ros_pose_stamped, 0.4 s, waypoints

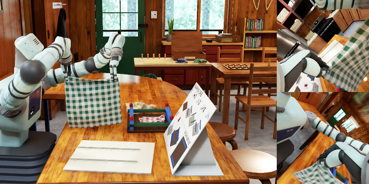R 300 -33 1272, 0 5 -100, 0 100 5, 0, tips 11 36 104, 18 38 104, 3 38 105. L 528 -34 1271, 1 -5 -100, -3 100 -5, 0, tips 12 -31 105, 18 -39 105, 3 -39 105. Base. Camera 695 -1695 1626, -3 97 -24, 100 3 0
right_pose: {position: {x: 0.2998, y: -0.0327, z: 1.2720}, orientation: {x: 0.002, y: 1.000, z: 0.027, w: 0.001}}
right_gripper: {position: 0.0000}
right_thumb: {thumb_x: 0.0107, thumb_y: 0.0358, thumb_z: 0.1041}
right_index: {index_x: 0.0178, index_y: 0.0384, index_z: 0.1042}
right_middle: {middle_x: 0.0030, middle_y: 0.0382, middle_z: 0.1054}
left_pose: {position: {x: 0.5277, y: -0.0339, z: 1.2711}, orientation: {x: -0.015, y: 1.000, z: -0.024, w: 0.003}}
left_gripper: {position: 0.0000}
left_thumb: {thumb_x: 0.0122, thumb_y: -0.0311, thumb_z: 0.1048}
left_index: {index_x: 0.0181, index_y: -0.0393, index_z: 0.1046}
left_middle: {middle_x: 0.0032, middle_y: -0.0385, middle_z: 0.1054}
base: {forward: 0.0000, left: 0.0000, turn_left: 0.000}

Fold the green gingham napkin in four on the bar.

right_pose: {position: {x: 0.2998, y: -0.0327, z: 1.2520}, orientation: {x: 0.002, y: 1.000, z: 0.001, w: 0.000}}
right_thumb: {thumb_x: 0.0161, thumb_y: 0.0632, thumb_z: 0.0895}
right_index: {index_x: 0.0151, index_y: 0.0214, index_z: 0.0949}
right_middle: {middle_x: 0.0044, middle_y: 0.0278, middle_z: 0.0988}
left_pose: {position: {x: 0.5277, y: -0.0339, z: 1.2511}, orientation: {x: -0.017, y: 1.000, z: -0.023, w: 0.003}}
left_thumb: {thumb_x: 0.0161, thumb_y: -0.0610, thumb_z: 0.0894}
left_index: {index_x: 0.0148, index_y: -0.0216, index_z: 0.0946}
left_middle: {middle_x: 0.0044, middle_y: -0.0290, middle_z: 0.0996}
base: {forward: 0.0000, left: 0.0006, turn_left: 0.000}
